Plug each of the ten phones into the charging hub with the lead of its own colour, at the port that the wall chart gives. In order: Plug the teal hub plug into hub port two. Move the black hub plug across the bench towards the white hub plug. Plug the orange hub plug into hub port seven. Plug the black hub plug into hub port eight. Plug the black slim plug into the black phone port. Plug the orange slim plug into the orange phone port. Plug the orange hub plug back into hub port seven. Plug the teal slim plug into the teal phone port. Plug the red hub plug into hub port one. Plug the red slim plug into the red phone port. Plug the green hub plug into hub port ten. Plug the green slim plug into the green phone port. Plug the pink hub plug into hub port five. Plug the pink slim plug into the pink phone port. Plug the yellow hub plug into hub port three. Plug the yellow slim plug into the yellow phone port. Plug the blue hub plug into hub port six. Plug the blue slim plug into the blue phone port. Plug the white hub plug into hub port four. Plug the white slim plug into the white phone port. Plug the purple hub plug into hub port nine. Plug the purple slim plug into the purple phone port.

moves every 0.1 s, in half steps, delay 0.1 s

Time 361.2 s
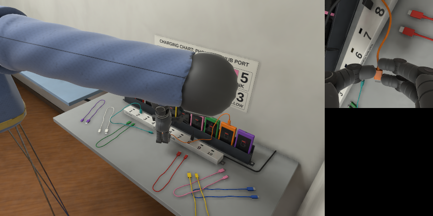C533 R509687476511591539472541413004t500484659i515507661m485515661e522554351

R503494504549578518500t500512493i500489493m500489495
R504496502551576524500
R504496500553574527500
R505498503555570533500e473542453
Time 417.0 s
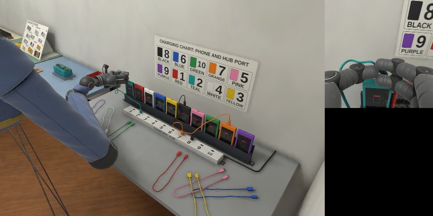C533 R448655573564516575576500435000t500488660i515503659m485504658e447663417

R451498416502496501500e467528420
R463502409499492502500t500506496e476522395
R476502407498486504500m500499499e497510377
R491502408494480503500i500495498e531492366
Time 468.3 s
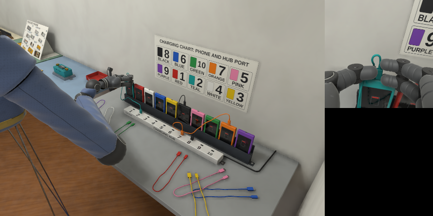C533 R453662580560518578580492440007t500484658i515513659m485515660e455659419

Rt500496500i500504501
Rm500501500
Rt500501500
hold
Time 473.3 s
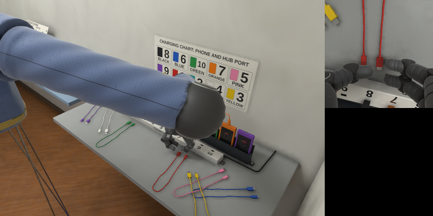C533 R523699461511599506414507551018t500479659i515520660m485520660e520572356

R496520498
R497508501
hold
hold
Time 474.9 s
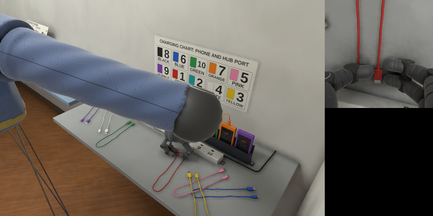C533 R522706460509599505414505550018t500479658i515520660m485520660e520575357

hold
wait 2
Rt500504500i500495500m500495500
R496498498
Rt500504500i500495500m500495500
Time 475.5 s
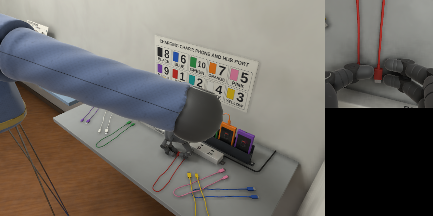C533 R523706460509599505414505550014t500481658i515518660m485518660e520574357

Rt500504500i500495500m500495500
Rt500498500i500495500m500501500
Ri500495500m500501500
Ri500495500
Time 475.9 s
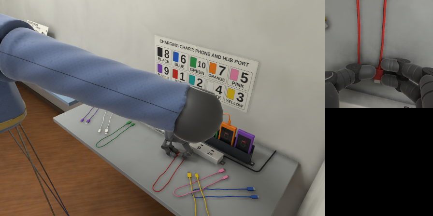C533 R522706459509599505413505550008t500483659i515512660m485515660e520574357

Rt500501500i500500499m500499500
Rt500505498i500499498m500496498
Rt500508497i500497498m500494497
Rt500504498i500498499m500496498
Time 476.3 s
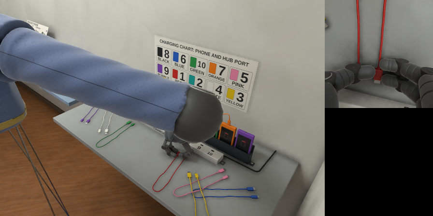C533 R522706459509599505414505550007t500483658i515510659m485515660e520575357

Rt500503499m500497499
Rm500496499
Rt500504498
Rt500505498i500497498m500495498
hold
Ri500496498m500494498
Rt500506497i500495498
hold
Rt500507496i500494497m500493497
hold
Rt500509495m500492496
hold
Ri500493496m500491496
R497494501t500510495i500492496
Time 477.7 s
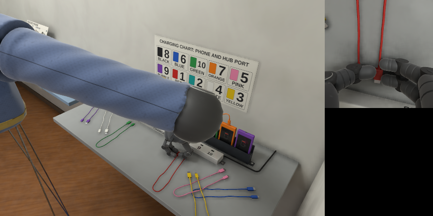C533 R522706459509599505414505550006t500484658i515510660m485515660e519574357

hold
R497492501t500511494i500491495m500490495
R496490498
hold
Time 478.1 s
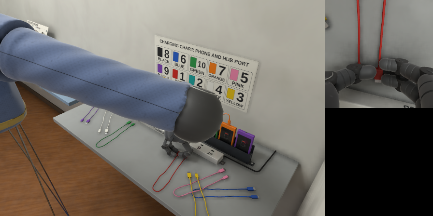C533 R522705459509599505414505550006t500484658i515509661m485515661e520574357

hold
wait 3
R497500501
R497504501
hold
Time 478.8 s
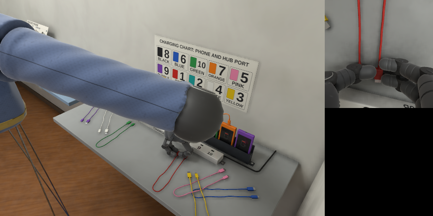C533 R522705459509599505414505550005t500484658i515509661m485515661e520574356

hold
hold
R497500501t500511494m500489495
R497502501499500502500t500508496i500496496m500493496
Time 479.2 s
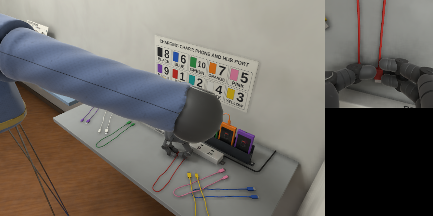C533 R522706459509599505414505550006t500484658i515509661m485515661e519574356

Rt500501498i500504498m500499498
Rt500496500i500509499m500504499
Rt500495500i500510500m500505500
Rt500494501
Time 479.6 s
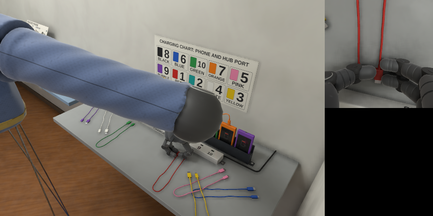C533 R522706459508600505413505550008t500484658i515512659m485516659e520575357

Ri500504501
Rt500506501i500497501m500496500
hold
Rt500506500i500496501m500495500
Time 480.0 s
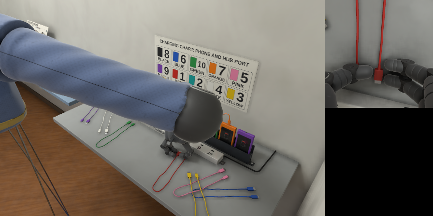C533 R522706459508600505413505550017t500479659i515518660m485519660e520575357

R497498501t500501499i500495500m500499500
Rt500498499i500495500
Ri500495500
Rt500499500i500495500m500501500
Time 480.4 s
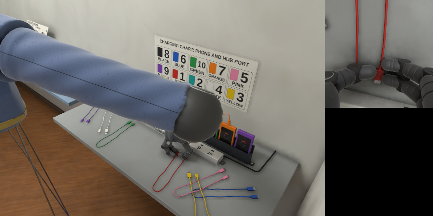C533 R522706460508600505413505550008t500484659i515513660m485516660e520575357

Ri500495500
Ri500495500
Ri500495500
Ri500495500
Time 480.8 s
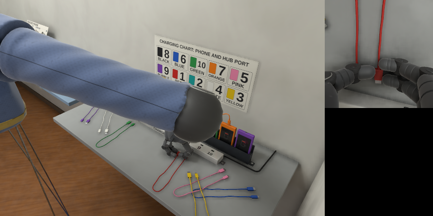C533 R522706460508600505413505550008t500482659i515508660m485517660e520575357

Rt500503499i500498499m500498499
Rt500505498i500498498m500496499
hold
hold
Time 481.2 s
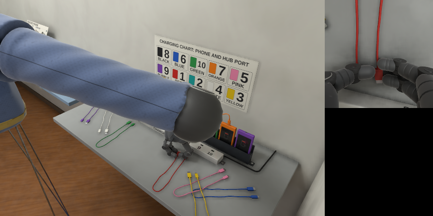C533 R522706460508600505413505550007t500482659i515507661m485517660e520575357

hold
hold
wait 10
R497496501
R497494501
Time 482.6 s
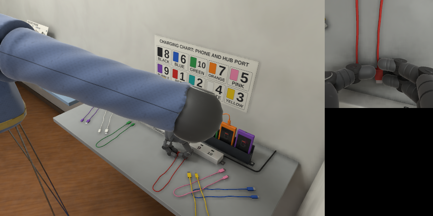C533 R522706459508600505413505550007t500483658i515507661m485517660e520575357

R497492501
R498492499
hold
R496494500t500504498i500495497m500497498
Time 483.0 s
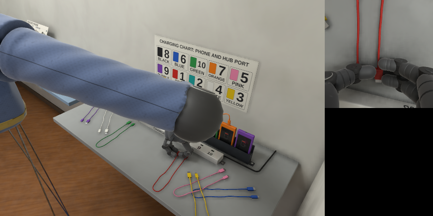C533 R522705459508600505413505550006t500484658i515508661m485516660e520574357

hold
R497496501t500505498m500496498
Rt500506497i500494497
Rm500496498
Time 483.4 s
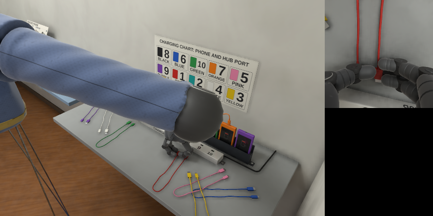C533 R522705459508600505413505550005t500484659i515508661m485515660e520574357

Rt500507496i500493496m500495498
Rt500508496
R497494501
R496480500t500509495i500492495m500494497
R493458501
R475430500502498501500
